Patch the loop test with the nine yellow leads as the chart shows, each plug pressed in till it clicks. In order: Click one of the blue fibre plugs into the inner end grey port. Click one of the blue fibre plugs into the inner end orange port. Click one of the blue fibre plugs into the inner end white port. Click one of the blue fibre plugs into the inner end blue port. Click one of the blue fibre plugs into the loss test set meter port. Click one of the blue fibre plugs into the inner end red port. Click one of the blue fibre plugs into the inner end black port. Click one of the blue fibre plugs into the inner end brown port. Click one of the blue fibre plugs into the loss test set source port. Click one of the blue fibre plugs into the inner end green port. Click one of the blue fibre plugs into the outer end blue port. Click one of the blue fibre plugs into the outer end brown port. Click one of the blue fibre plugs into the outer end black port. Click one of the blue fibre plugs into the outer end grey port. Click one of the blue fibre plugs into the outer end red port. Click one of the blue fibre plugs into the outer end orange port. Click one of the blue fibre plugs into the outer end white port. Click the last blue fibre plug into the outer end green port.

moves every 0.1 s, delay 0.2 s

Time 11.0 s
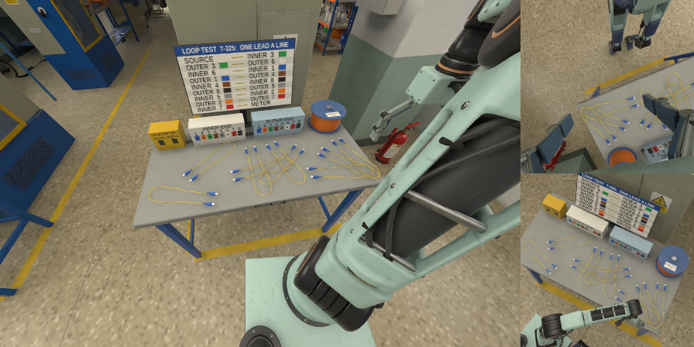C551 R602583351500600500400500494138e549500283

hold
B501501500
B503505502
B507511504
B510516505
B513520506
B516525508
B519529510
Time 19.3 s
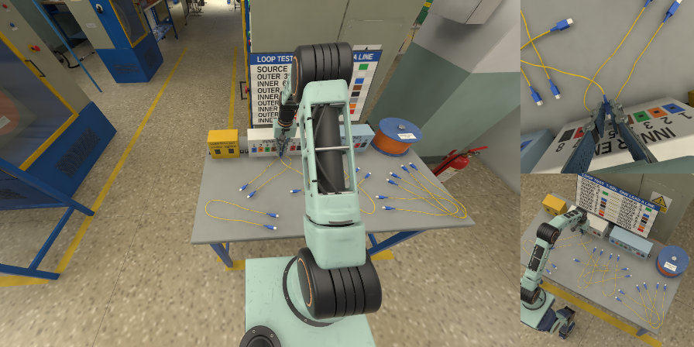C551 R528655409500600503400500494012e527533337

R502499503
R503499504
R502499505
R500499505
R499499506
R499500506
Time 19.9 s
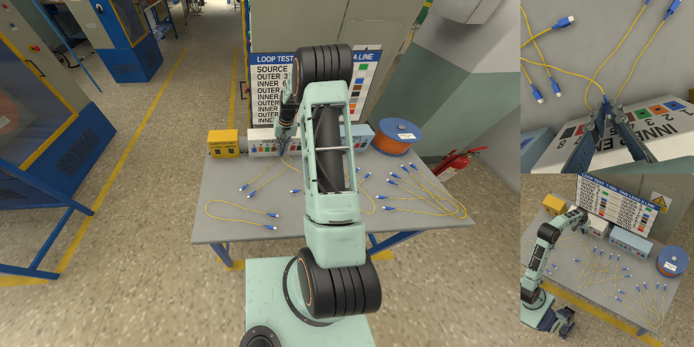C551 R529655411500600502400500494012e528534338

R500501505
R500500505
R500500506
R500500507
R500500508
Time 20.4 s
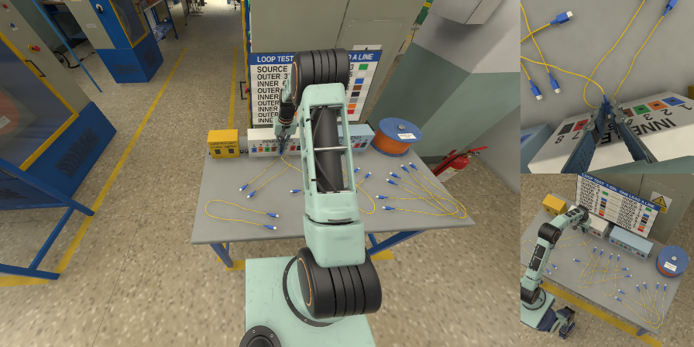C551 R528654413500600502400500494012e528536339

R499501509
R499501511
R499501512
R500501510502499500500
R500501504
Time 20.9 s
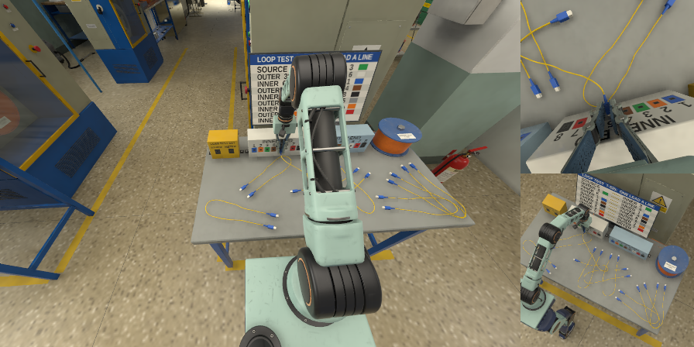C551 R528654416500600501400500494012e528539341

R500501502
R500501501
R500501500
hold
hold
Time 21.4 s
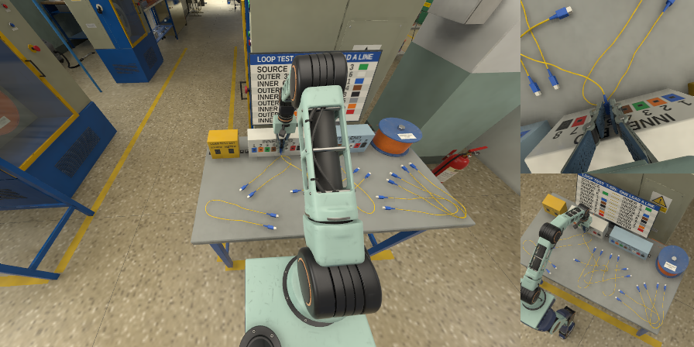C551 R528654415500600502400500493012e528538340

R500500500500500500510
R500500500500500500509
hold
hold
hold
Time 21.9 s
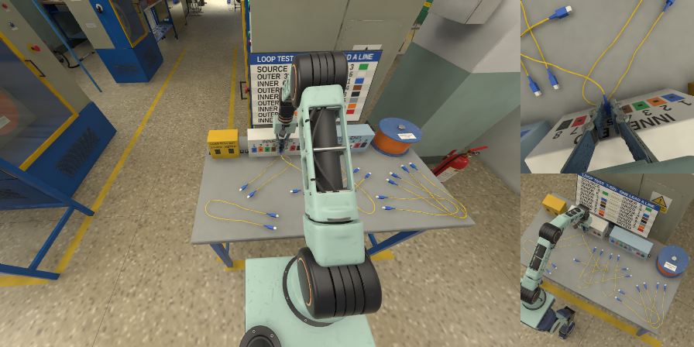C551 R528654415500600502400500493019e528537340

hold
R503490487500496500506
R506482473500488500500
R511484459500473500500
R514494452499459500500
R515500451499452499500
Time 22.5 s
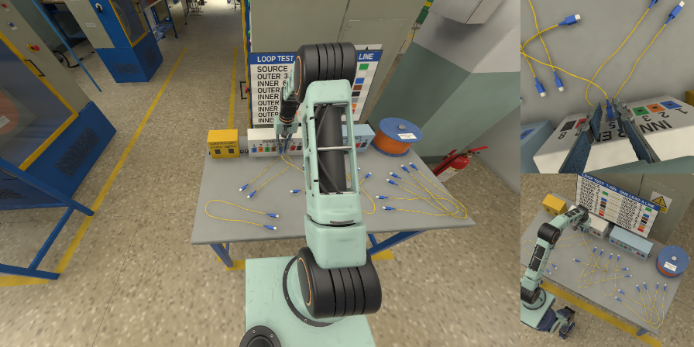C551 R530650407499600503402500480027e531527333

R514500452499449499500
R513499455499451499500
R514500456498452499500
R513500456498454499500
R513500458499458499500
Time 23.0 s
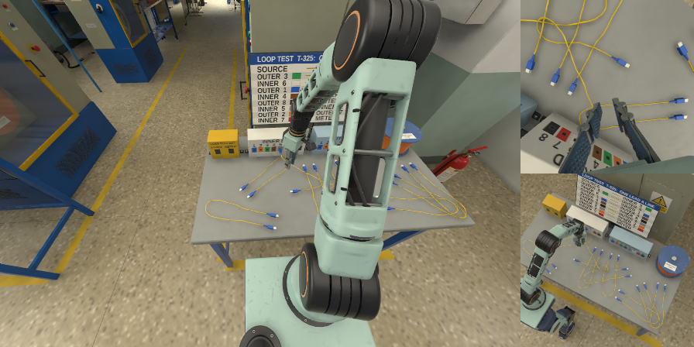C551 R537649384499600502447501415027e541517321

R510499466499469500500
R507500474499479500500
R504500486499489500500
R501500496
hold
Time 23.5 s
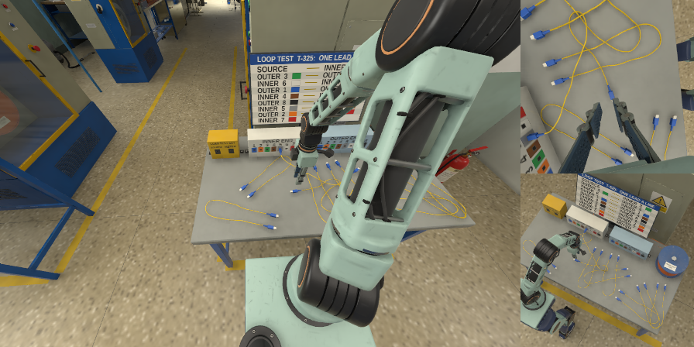C551 R543649363500600500511500401027e548510310

hold
hold
R501516499500499500500
R502532498
R502538498500499500500
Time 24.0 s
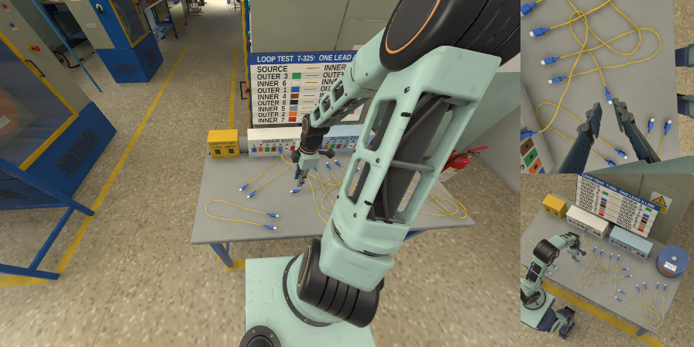C551 R543649362500600500514500401027e549510310

R501533499
R500525499
R500516500501500500473
R500508500
R500502500
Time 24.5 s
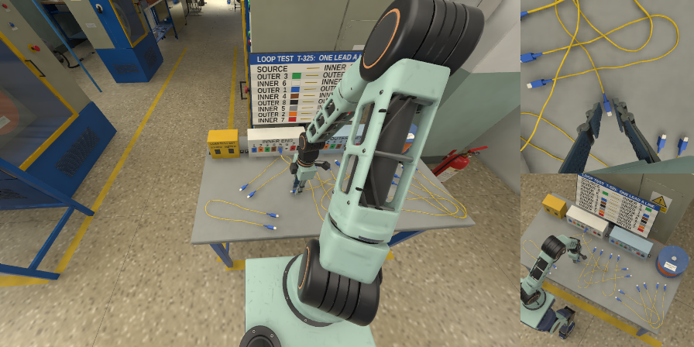C552 R544666362500600499516499401027e550519321

hold
hold
hold
hold
hold
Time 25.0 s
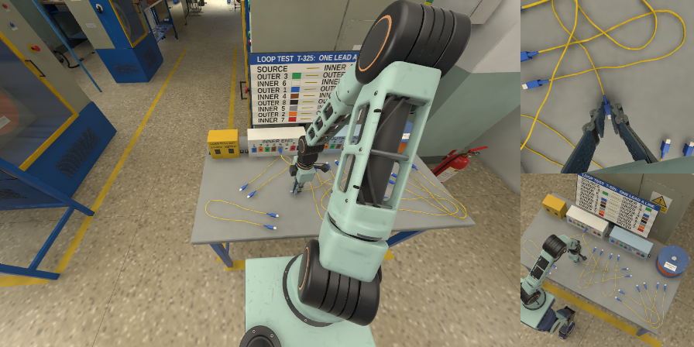C551 R544668362500600500516500401012e550520323

R500485500
R498469502500503500500
R490459511500517500500
R480460521499533501500
R470474531499542501500
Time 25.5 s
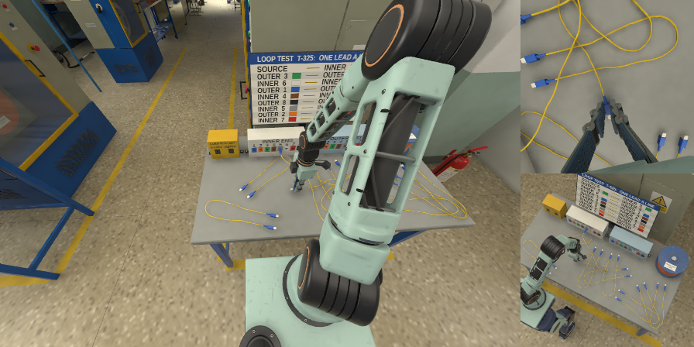C551 R544661362500600501514501401012e550516318

R463489538500546501500
R461498541500548501500
R462500540500548501500
R461500540501548500500
R460500540501547500500
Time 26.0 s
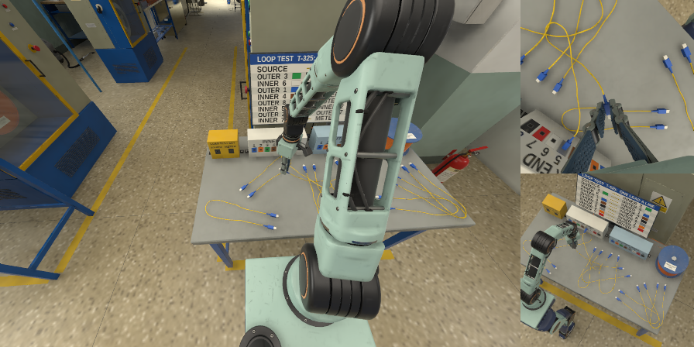C552 R528649379499600500441500419012e536515320

R461501540501543500500
R466503538502535500500
R476510530502520500500
R486516522
R494515517501501501500
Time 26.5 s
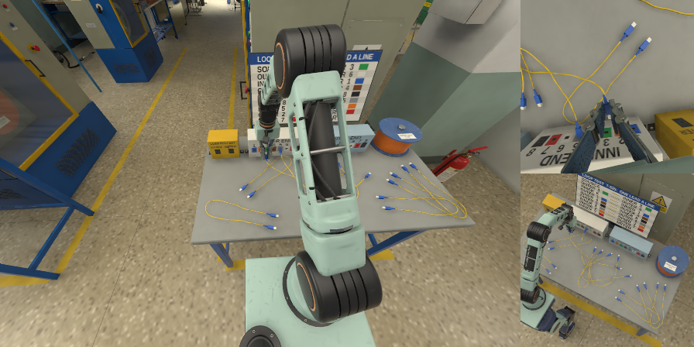C552 R507650401500600501401501487012e518527331

R498508512
R500503506
hold
hold
R500499500
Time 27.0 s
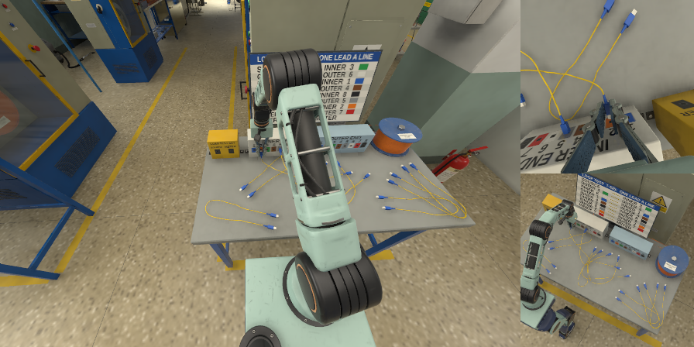C551 R503655409500600502400500493012e515536337

hold
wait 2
R500499503
R500499505500501500500
R500500505
R500500505
